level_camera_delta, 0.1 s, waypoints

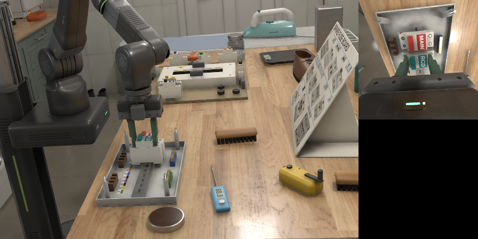R -141 521 1135, 0 100 0, 100 0 -9, 44. Base. Camera 1460, -4 38 92, 100 10 0

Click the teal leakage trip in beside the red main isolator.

R500503503500500500490 B501501500
